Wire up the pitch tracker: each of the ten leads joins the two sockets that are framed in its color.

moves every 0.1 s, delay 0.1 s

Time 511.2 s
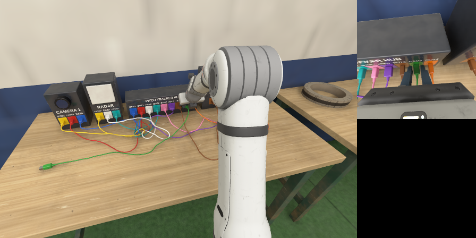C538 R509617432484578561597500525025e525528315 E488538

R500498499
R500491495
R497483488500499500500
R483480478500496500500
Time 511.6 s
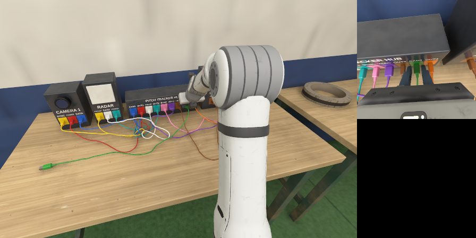C538 R509615431484578561597500525025e525526312 E488538

R466484470500491500503
R453490466501487500500
R448496466501485500500
R447499466501483500500
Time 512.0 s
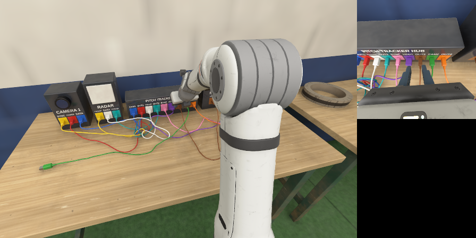C538 R493609418476577559592500539028e522522301 E488538

R446500467500481501500
R446500466500480501500
R445500467501478501500
R445500466501477501500
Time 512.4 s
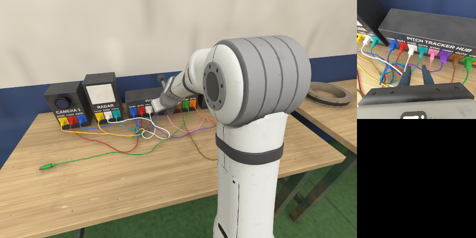C538 R470609404460576550578500563028e519520296 E488538

R445500467500476502500
R445500467500476502500
R445500467501475502500
R445500466501475502500
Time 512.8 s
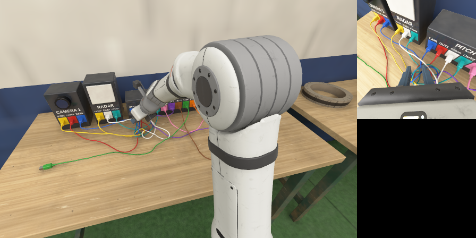C538 R447609389444575534552500585028e515521296 E488538

R445500467500475502500
R445500467500476502500
R445500467500476502500
R445499466500477502500
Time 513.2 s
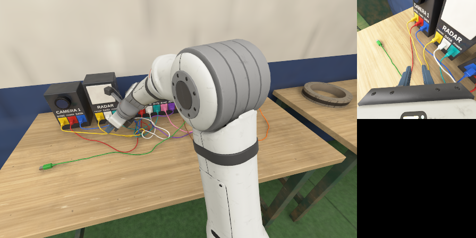C538 R424609375433573513519500598028e508523300 E488538

R445500467500478502500
R445501467500479502500
R445502467499481502500
R446504467499483501500
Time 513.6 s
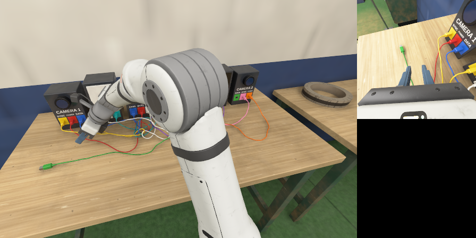C538 R400609360431572491487500599028e496528304 E488538

R449507468500485501500
R457512474500488501500
R468517481499492501500
R482518489499496501500
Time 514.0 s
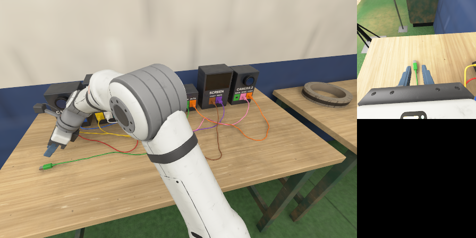C538 R380613348434572477467500594028e484536307 E488538

R493515496500498501500
R499508499
hold
hold
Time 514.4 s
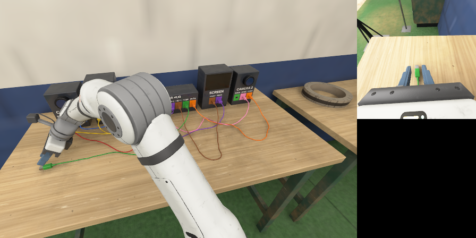C538 R377618346434571475464500593028e481537308 E488538

hold
hold
R500504500
R500509500
R499515500
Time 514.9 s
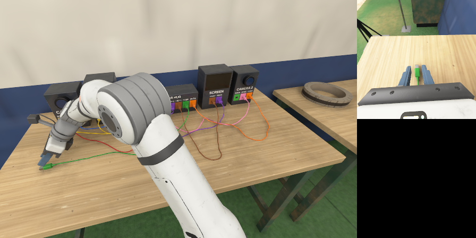C538 R377620346434571475465500594028e481538309 E488538

R499517500
R500516499
R500513500
R500509500
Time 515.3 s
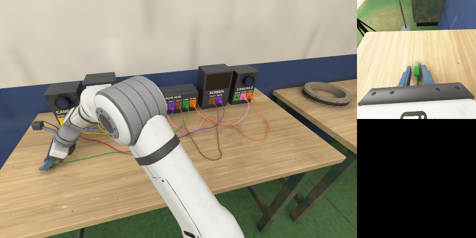C538 R377627346434571475465500594028e479540310 E488538

R500506500
hold
hold
R500503500500500499472
hold
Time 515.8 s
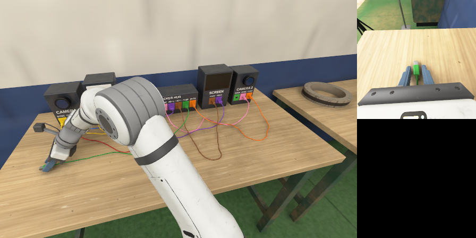C538 R377627346434570475465500594028e478540311 E488538

hold
hold
R500503499
hold
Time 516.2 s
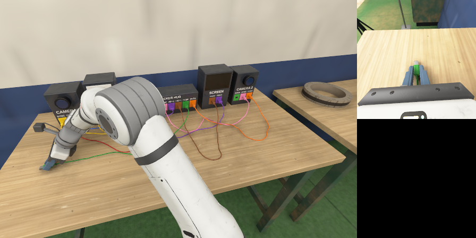C538 R377627346434571475465500594015e478540310 E488538

hold
R500499499
R500493499
R500483499
R500475500
R500475500
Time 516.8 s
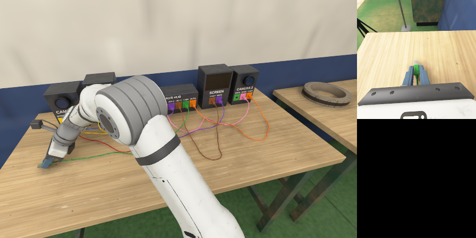C538 R377621346434571475465500594015e480538309 E488538

R500481500
R500490500
hold
hold
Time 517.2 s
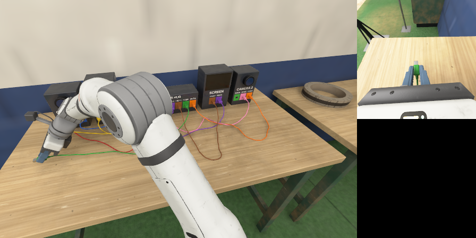C538 R377616346434571475465500594015e482537308 E488538

hold
R506499500
R514498501
R524496503
R532496504
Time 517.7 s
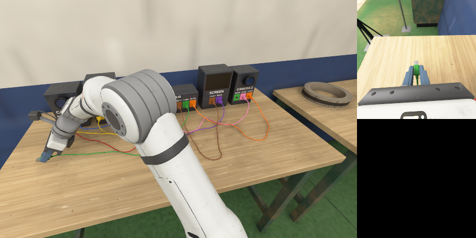C538 R382616347434571475465500594015e485535307 E488538

R536496504
R536496503
R536497503
R537496503
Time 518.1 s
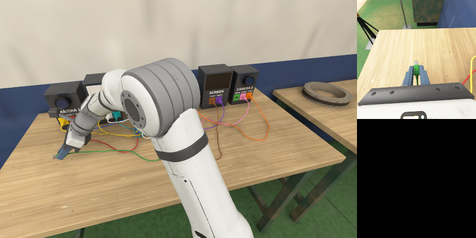C538 R398614348434571475465500594015e494529304 E488538

R537496504
R536496504
R536497503
R536496503
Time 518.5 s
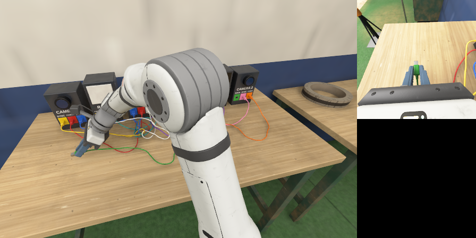C538 R414612350434571475465500594015e503525301 E488538

R536496504
R536496504
R537496503
R537496503
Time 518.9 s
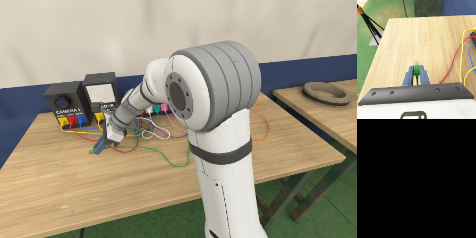C538 R429611351434571475465500594015e511522298 E488538

R536496503
R535496504
R536496504
R537497504
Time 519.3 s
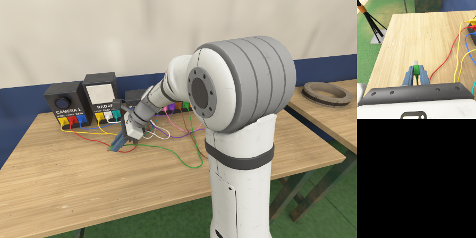C538 R447609353434571475465500594015e517520295 E488538

R536497503500502500500
R535496503500504500500
R536496503500505500500
R536496504500506500500
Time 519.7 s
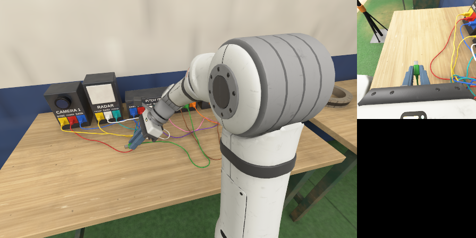C538 R461607355432571479470499595015e523519291 E488538

R536496504500507499500
R536496505500508499500
R536497506500509500500
R535497507500510500500
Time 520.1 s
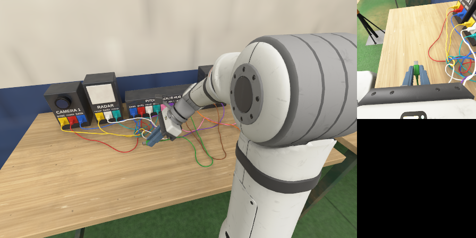C538 R476606357430571487481499598015e527518285 E488538

R534498509500510499500
R534498513500510499500
R532499518499511500500
R529499522500512500500
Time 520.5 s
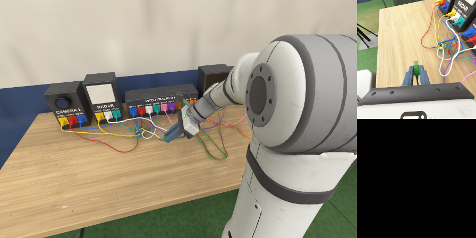C538 R491605362429571498497500600015e529517283 E488538

R528500524500512499500
R528500524500512499500
R528500524500512500500
R527500524500513500500
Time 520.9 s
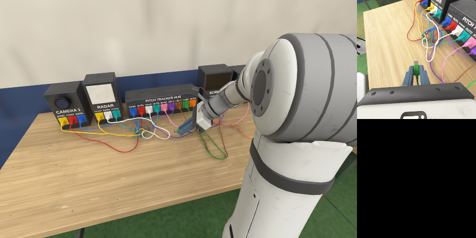C538 R503605372430571510514500599015e532518287 E488538

R527500524500513500500
R528500524500513499500
R528500524500514499500
R527500524500514500500
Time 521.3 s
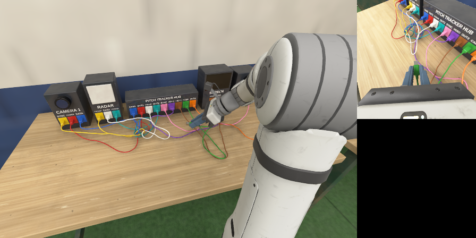C538 R516605384435571525536501593015e534519290 E488538

R527500524501514500500
R528501524501514500500
R528500524500513499500
R528500524500513499500
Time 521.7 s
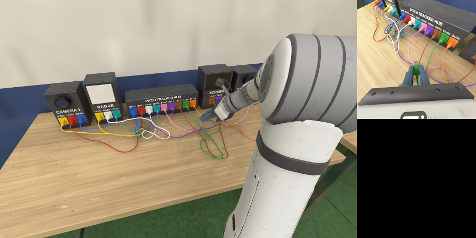C538 R528605395441572537554500584015e537520294 E488538

R528500524500514500500
R528500523500514500500
R528499524500513500500
R527500524500513499500
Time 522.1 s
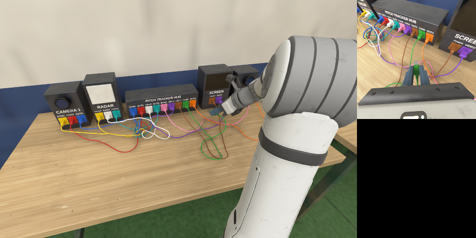C538 R540605405449572548569500572015e540521298 E488538

R528500524500513499500
R528500524500513500500
R528500524500512500500
R528500523501512500500
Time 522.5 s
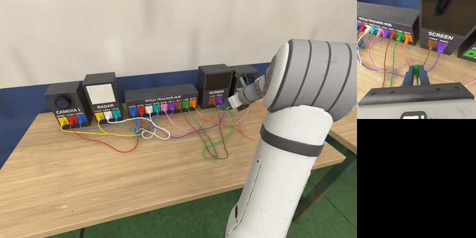C538 R551605414458572555580501560015e544524304 E488538

R527499523501512499500
R527500524500511499500
R528501524500511500500
R528501524500511500500
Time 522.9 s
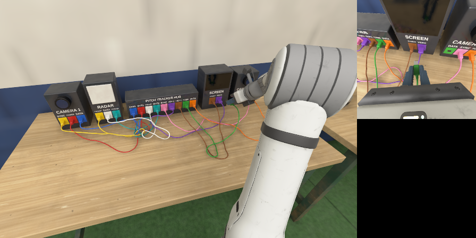C538 R563605424468572562589500546015e547527310 E488538

R528501524500510500500
R528502524500509500500
R528504524501508500500
R526505523501508499500
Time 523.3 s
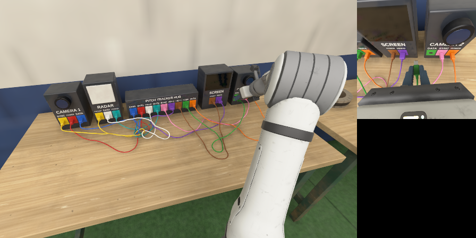C538 R576607436478572566595500532015e552532317 E488538

R521511522500507499500
R516517519500506500500
R508519515500504500500
R501517510
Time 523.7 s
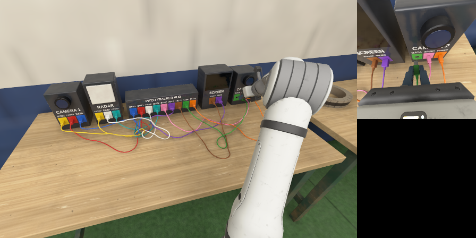C538 R582613443483572567597500525015e555538325 E488538

R498513507
R498509505
R499503503
R499500501
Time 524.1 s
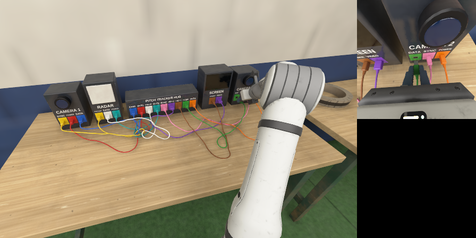C538 R581617445483572567597500525015e556540327 E488538

hold
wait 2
R500499502
R499499505
R498500506
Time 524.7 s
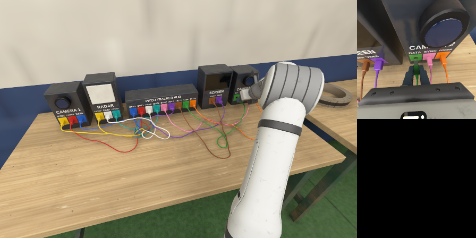C538 R581617446483572567597500525015e556540328 E488538

R498501505
R499500504
R500499504
R499499505
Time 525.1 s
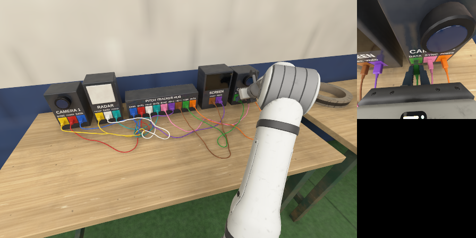C538 R580617448483572567597500525015e556541329 E488538

R498501508501501500500
R497501508
R497501509
R497501510
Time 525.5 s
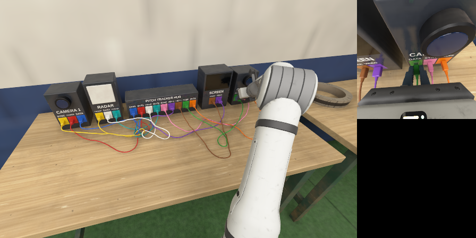C538 R580617450484572567597500524015e556542331 E488538

R497501512
R497502512502500501500
hold
R497501508502500500500
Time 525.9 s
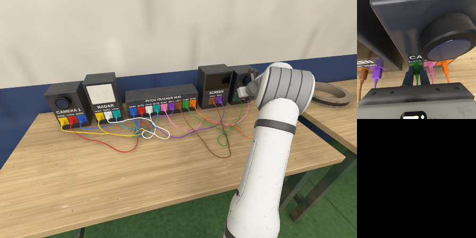C538 R580617452483572567597500524015e556543332 E488538

hold
hold
R498501506
R499501503501500500500
R499500501500500500500
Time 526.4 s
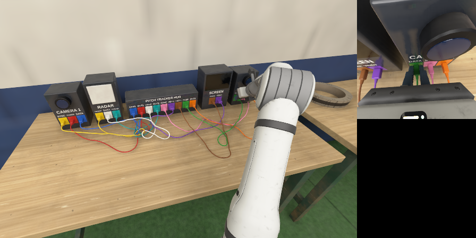C538 R580617451483572567597500525015e556543332 E488538

R500500499
hold
hold
R500500498499500500510
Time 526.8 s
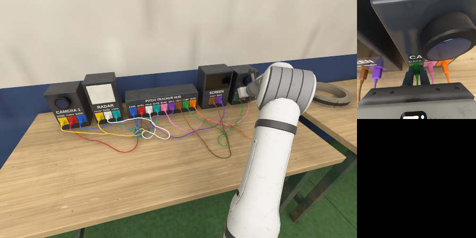C538 R580617451483572567597500524015e556542331 E488538

hold
R500500499
hold
R500496498
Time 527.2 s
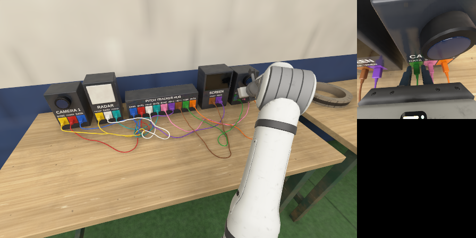C538 R580617451483572567597500524025e556543331 E488538

R501489493
R504477484
R507465475
R509457467501500500535
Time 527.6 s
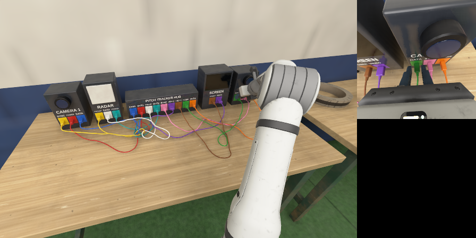C538 R581610446483572567597500525025e555537324 E488538

R509455462
R509458463
R508462467
R507471475
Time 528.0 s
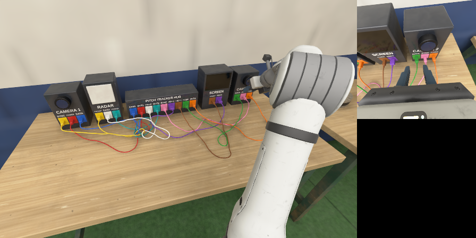C538 R585592430483572568597500524043e552528310 E488538

R505480483
R503489491
hold
hold
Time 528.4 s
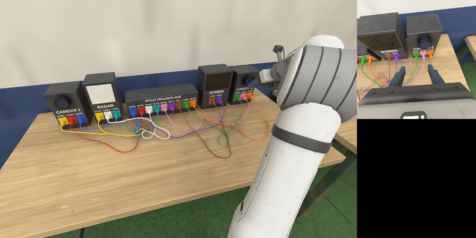C538 R586584424483572567597500524060e551526305 E488538

hold
hold
hold
hold
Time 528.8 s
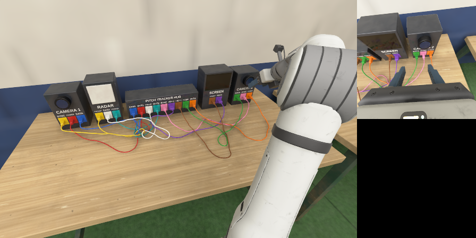C538 R586584424483572567597500525060e551526306 E488538

hold
hold
hold
hold
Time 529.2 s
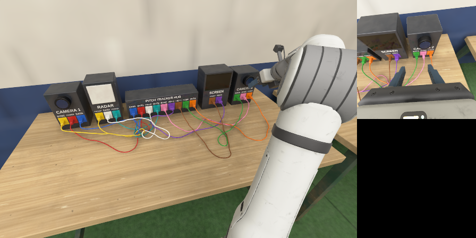C538 R586584424483572567597500525060e551526306 E488538

done
